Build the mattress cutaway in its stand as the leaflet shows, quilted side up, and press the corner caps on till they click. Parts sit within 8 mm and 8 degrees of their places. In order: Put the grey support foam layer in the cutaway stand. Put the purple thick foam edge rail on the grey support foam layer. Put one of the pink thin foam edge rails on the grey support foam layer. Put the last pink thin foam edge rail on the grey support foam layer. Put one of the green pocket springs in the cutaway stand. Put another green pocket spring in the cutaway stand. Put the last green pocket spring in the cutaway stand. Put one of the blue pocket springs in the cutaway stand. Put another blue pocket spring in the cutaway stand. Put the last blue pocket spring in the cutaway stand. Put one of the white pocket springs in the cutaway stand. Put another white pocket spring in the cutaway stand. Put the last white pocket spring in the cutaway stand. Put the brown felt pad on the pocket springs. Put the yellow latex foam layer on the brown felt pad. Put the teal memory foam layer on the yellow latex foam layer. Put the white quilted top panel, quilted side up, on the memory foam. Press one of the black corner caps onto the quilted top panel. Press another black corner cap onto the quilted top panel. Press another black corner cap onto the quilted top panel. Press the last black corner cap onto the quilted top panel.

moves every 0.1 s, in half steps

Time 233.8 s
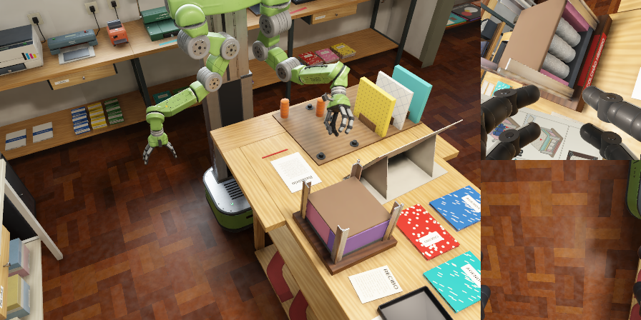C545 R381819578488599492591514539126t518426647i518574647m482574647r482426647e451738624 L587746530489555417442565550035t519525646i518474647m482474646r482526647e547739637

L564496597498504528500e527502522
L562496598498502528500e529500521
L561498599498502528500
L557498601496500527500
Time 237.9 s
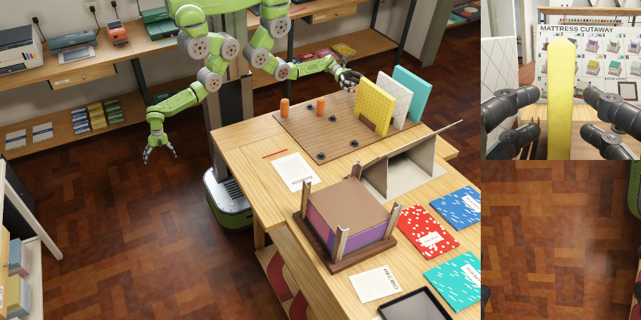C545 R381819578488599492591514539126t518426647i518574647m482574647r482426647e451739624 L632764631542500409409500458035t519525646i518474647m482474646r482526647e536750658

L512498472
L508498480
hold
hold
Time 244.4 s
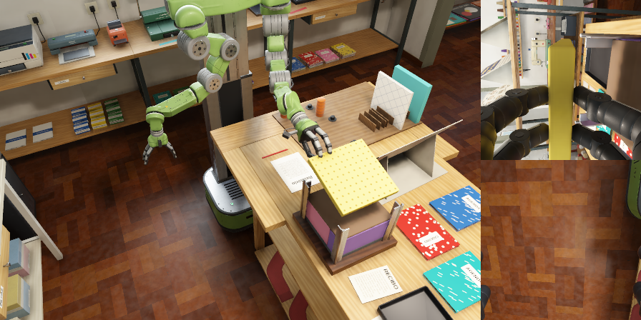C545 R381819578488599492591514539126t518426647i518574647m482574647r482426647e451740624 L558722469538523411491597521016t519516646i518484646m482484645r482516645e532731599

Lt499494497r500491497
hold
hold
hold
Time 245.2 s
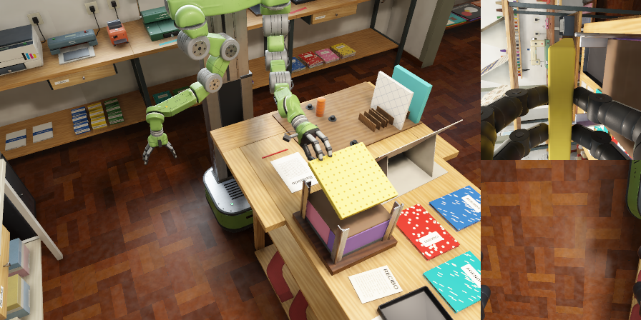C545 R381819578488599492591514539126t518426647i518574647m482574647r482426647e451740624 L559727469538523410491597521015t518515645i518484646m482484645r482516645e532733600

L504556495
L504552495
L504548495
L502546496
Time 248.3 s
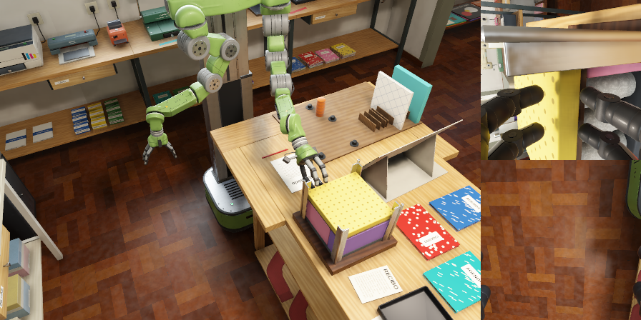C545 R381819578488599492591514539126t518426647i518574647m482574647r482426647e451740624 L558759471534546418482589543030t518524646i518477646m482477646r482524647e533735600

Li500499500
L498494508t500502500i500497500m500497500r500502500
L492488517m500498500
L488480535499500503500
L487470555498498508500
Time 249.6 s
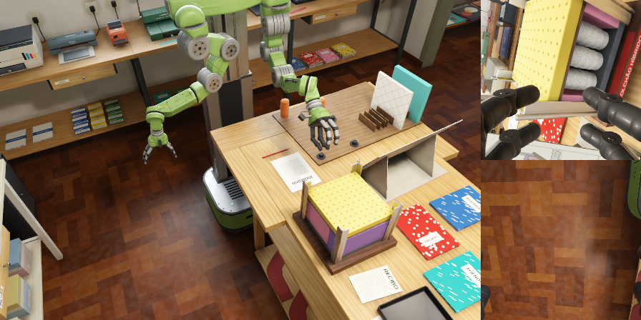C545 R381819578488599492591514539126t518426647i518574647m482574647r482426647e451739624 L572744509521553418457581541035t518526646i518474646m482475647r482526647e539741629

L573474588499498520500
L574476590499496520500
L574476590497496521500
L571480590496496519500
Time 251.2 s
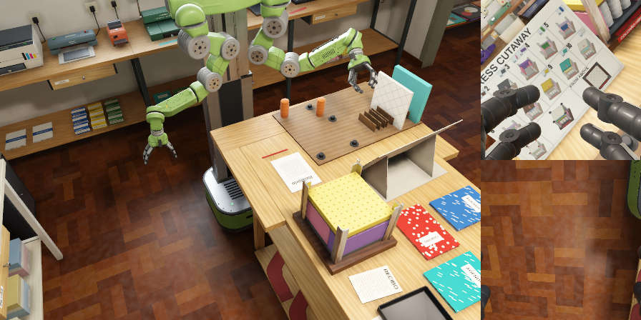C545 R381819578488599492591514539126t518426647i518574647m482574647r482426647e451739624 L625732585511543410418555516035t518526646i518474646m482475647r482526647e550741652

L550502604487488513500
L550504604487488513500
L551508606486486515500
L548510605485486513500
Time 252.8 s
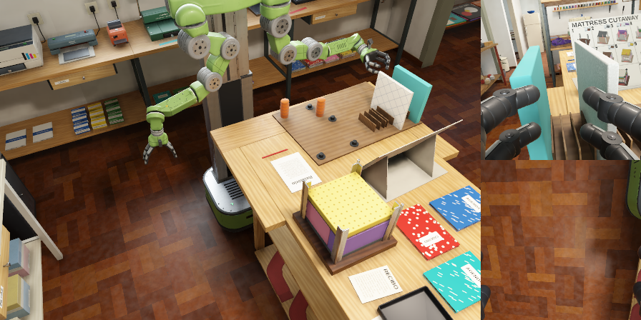C545 R381819578488599492591514539126t518426647i518574647m482574647r482426647e451739624 L669757660536506407407512464035t518526646i518474646m482475647r482526647e580737682

Re500498500 L538550534481486515500e536498528
L521530520486490512500e517506515
L508510509495492506500e502510503
Re501500502 L501502502499496503500e494508499
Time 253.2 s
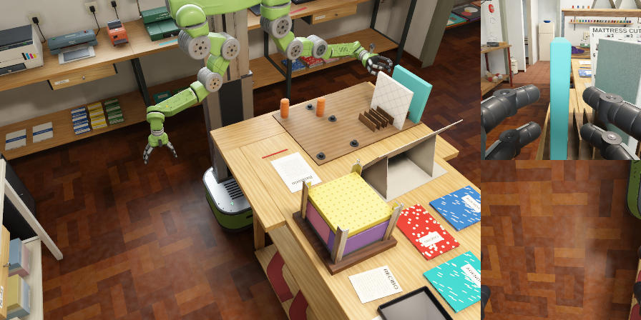C545 R381819578488599492591514539126t518426647i518574647m482574647r482426647e451739624 L675764665543500410410500457035t518526646i518474646m482475647r482526647e585737686

Le497502499
hold
hold
hold
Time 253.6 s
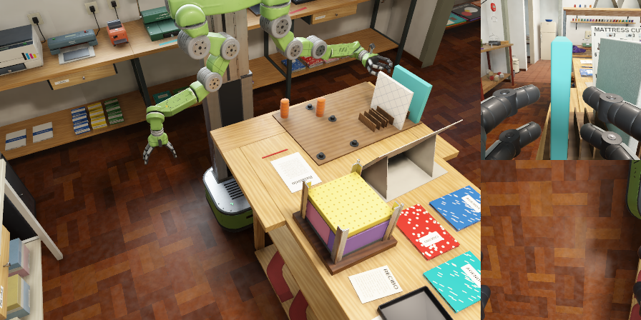C545 R381819578488599492591514539126t518426647i518574647m482574647r482426647e451739624 L675764665543500410410500457035t518526646i518474646m482475647r482526647e585738686

L497498499
L495498496
hold
hold
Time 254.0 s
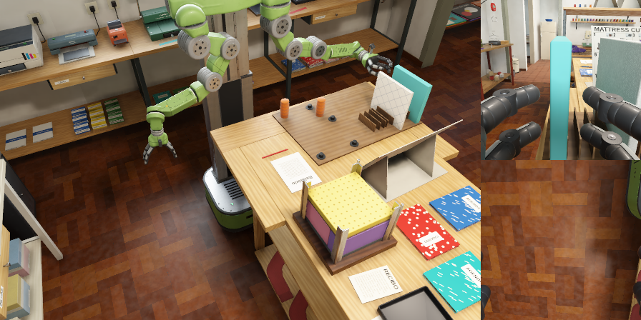C545 R381819578488599492591514539126t518426647i518574647m482574647r482426647e451739624 L675764665543500410410500457035t518526646i518474646m482475647r482526647e584738686

L497498499
hold
L499498498
L502498489
L507498478
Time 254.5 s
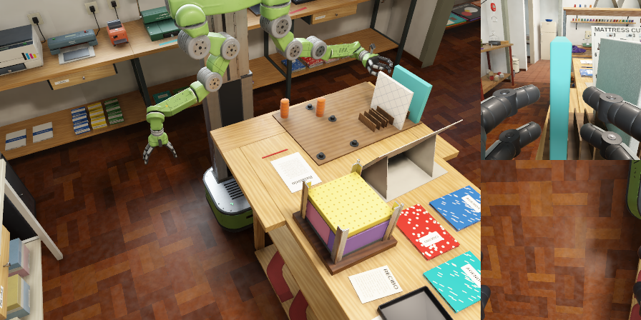C545 R381819578488599492591514539126t518426647i518574647m482574647r482426647e451739624 L675764664543500410410500457035t518526646i518474646m482475647r482526647e584738685

L516500460
L524500447
L524498447
L519498458
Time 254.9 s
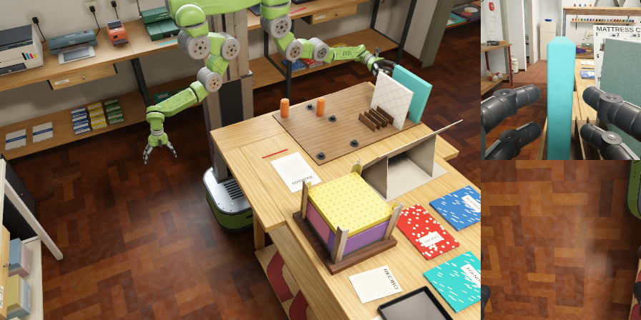C545 R381819578488599492591514539126t518426647i518574647m482574647r482426647e451739624 L680764654543500410410500457035t518526646i518474646m482475647r482526647e586739681

L513498469
L508496480
L503496491
hold
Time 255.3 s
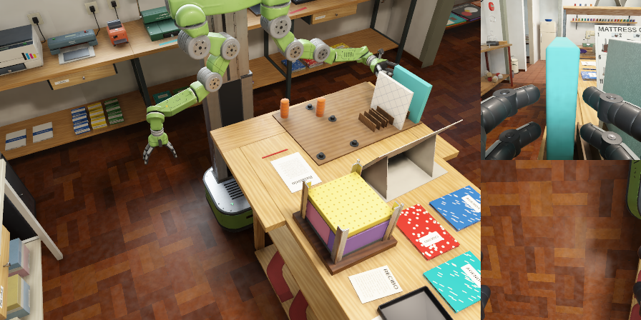C545 R381819578488599492591514539126t518426647i518574647m482574647r482426647e451739624 L682764650543500410410500457035t518526646i518474646m482475647r482526647e588739679

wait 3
Lt500495500i500505500m500506500r500494500
Lt500489500i500511500m500511500r500489500
Lt500498499i500504499m500504499r500496499
Lt500494498i500510497m500510497r500490497
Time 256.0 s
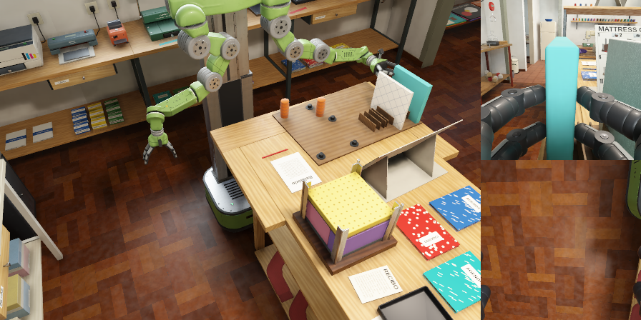C545 R381819578488599492591514539126t518426647i518574647m482574647r482426647e451739624 L682764650543500410410500457023t518519647i518480647m482481647r482519647e588739679

Lt500491497i500513495m500513495r500487495
hold
L497498499t500493498
Lm500511496
hold
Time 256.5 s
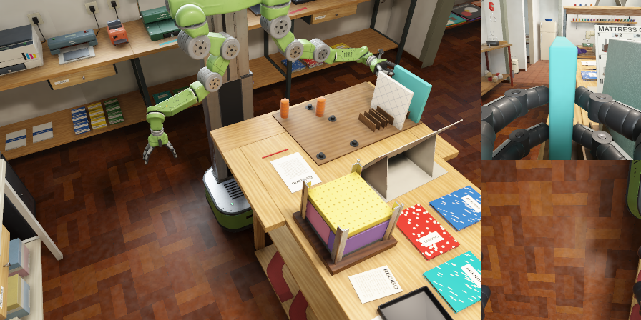C545 R381819578488599492591514539126t518426647i518574647m482574647r482426647e451739624 L682764650543500410410500457016t518516646i518484645m482484645r482516645e588739679

Li500509497
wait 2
L497486499
L497470499
L497444499
L496424501
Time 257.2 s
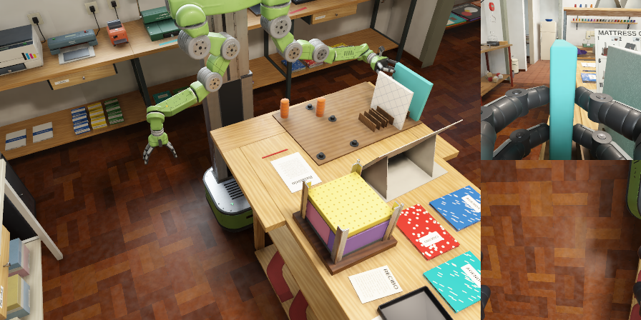C545 R381819578488599492591514539126t518426647i518574647m482574647r482426647e451739624 L682759650543501410410500457016t518517646i518485645m482485645r482516645e586738678

L492406496502500492500
L488398486504500485500
L477400467509502477500
L466406450510502472500
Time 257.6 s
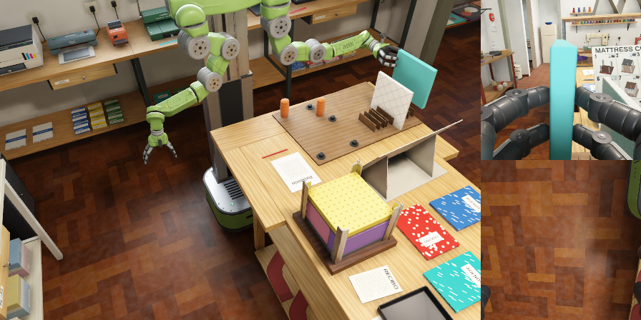C545 R381819578488599492591514539126t518426647i518574647m482574647r482426647e451739624 L680739648543501410410510457016t518517646i518485645m482485645r482516645e581738675

L457416437510502469500
L451424432510504469500
L446432425511504470500
L445438424512504472500
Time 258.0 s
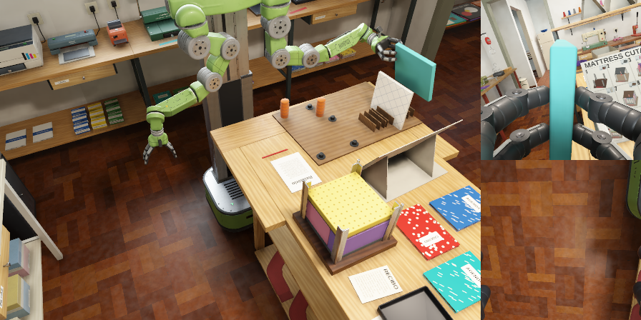C545 R381819578488599492591514539126t518426647i518574647m482574647r482426647e451739624 L671723634542500409414532460016t518516646i518485645m482485645r482516645e572740668

L443444420511502473500t500494498m500508498
L442448419511504473500
L438452416512504475500
L436456418513504477500
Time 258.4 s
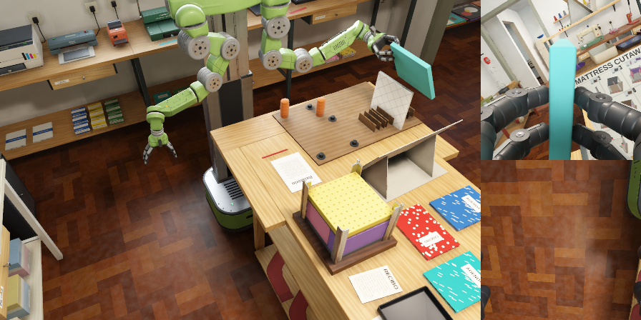C545 R381819578488599492591514539126t518426647i518574647m482574647r482426647e451739624 L659713617541501409421551465016t518516645i518484645m482484646r482516645e564743661

L435464416513502479500
L434470414511504480500
L431476414511504480500m500509497r500491497
L430480412512504482500
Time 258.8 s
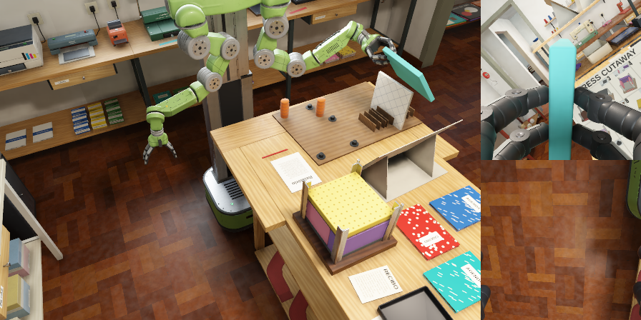C545 R381819578488599492591514539126t518426647i518574647m482574647r482426647e451739624 L646707599540503408429564471016t518516645i518484645m482484646r482516645e555745656

L431484414513504484500
L433488413513504484500
L433490413511504485500
L432494411511504485500
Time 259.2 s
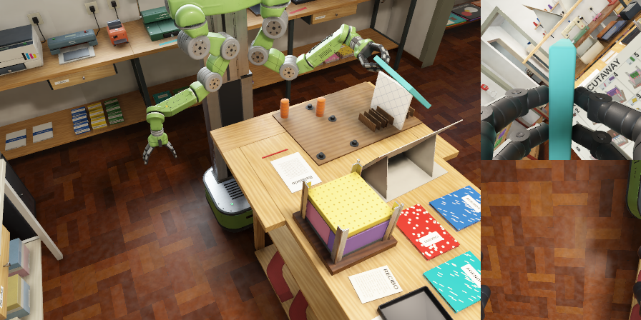C545 R381819578488599492591514539126t518426647i518574647m482574647r482426647e451739624 L634704583539507408435573478016t518516645i518484645m482484646r482516645e548746651

L430494412511504485500
L430496412511504485500
L433498413511504488500
L433500413511504488500
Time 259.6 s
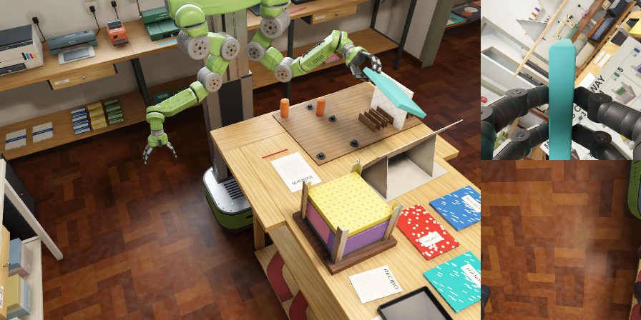C545 R381819578488599492591514539126t518426647i518574647m482574647r482426647e451739624 L620704564538511408443581486016t518516645i518484645m482484646r482516645e544746648

L435502411510504486500
L435504411510504486500
L435506411511504488500
L435508411511504488500
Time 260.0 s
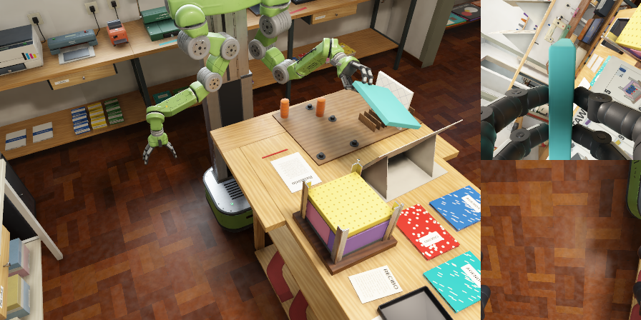C545 R381819578488599492591514539126t518426647i518574647m482574647r482426647e451739624 L606705543537516408452587495016t518516645i518484645m482484646r482516645e542745643

L436506410508504487500
L436510410508504487500
L438510409508502487500
L438512409508502487500
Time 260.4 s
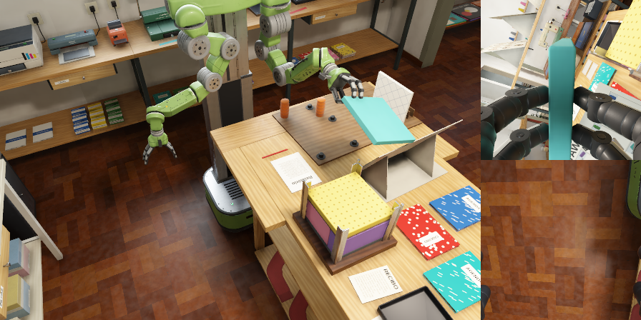C545 R381819578488599492591514539126t518426647i518574647m482574647r482426647e451739624 L593707524537518409460592502016t518516645i518484645m482484646r482516645e542744634

L438514409508504487500
L439514411508504487500
L441516410508502487500
L441516410508502487500
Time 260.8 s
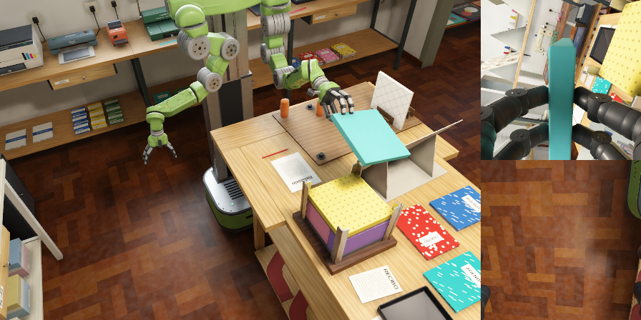C545 R381819578488599492591514539126t518426647i518574647m482574647r482426647e451739624 L580710505537520409469595508016t518516645i518484645m482484646r482516645e540741622

L442518409507502485500
L443520410507502485500
L443522410507504485500
L446524411507504485500
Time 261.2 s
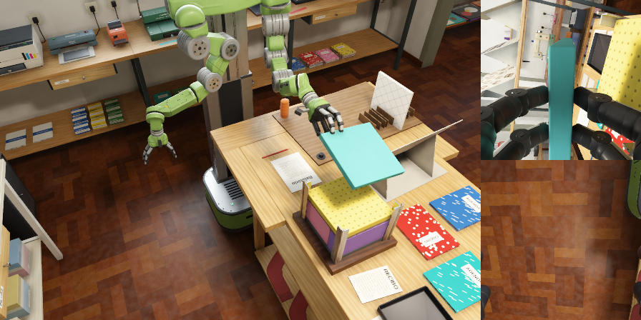C545 R381819578488599492591514539126t518426647i518574647m482574647r482426647e451739624 L568714485538521410479597514016t518516645i518484645m482484646r482516645e536737609

L451528417509502484500
L458532427507502485500
L472530452507502488500
L489526476504502492500
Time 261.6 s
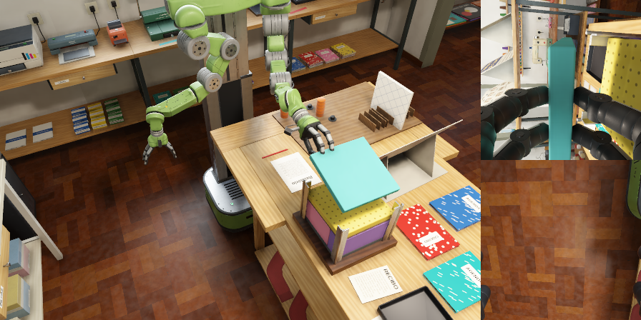C545 R381819578488599492591514539126t518426647i518574647m482574647r482426647e451739624 L559720470539523411489597520016t518516645i518484645m482484646r482516645e533732599

L498514494
L503506501501500497500m500510496r500492498
hold
L502498503500500500500
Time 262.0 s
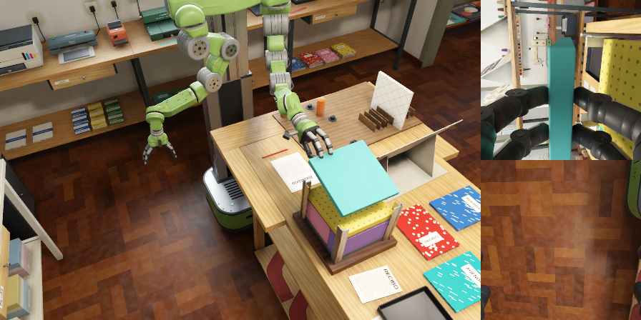C545 R381819578488599492591514539126t518426647i518574647m482574647r482426647e451739624 L559722469539523411491597521016t518516645i518484645m482484646r482516645e532732598

L502498503
hold
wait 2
L503498505
L505498507
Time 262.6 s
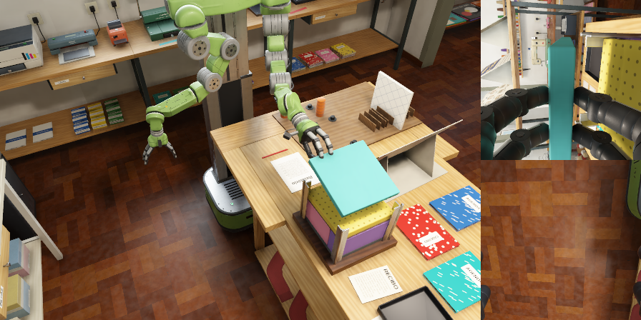C545 R381819578488599492591514539126t518426647i518574647m482574647r482426647e451739624 L559722469539523411491597521016t518516645i518484645m482484646r482516646e532732598

hold
hold
hold
L501510502
L500524500
